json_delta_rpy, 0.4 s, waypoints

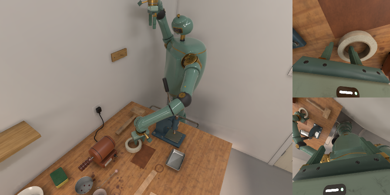R 284 32 682, 0 0 -100, 0 -100 0, 110. L 462 480 24, 5 -18 -98, 95 30 0, 48. Camera 555 1175 889, -16 -80 -58, -98 20 0

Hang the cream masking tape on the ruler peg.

{"right": {"position": {"x": -0.2, "y": 0.1, "z": 0.0}}, "left": {"position": {"x": 0.0, "y": 0.6, "z": -6.3}, "rotation": {"roll": 0.2, "pitch": -0.2, "yaw": 0.0}, "grip": 0.41}}
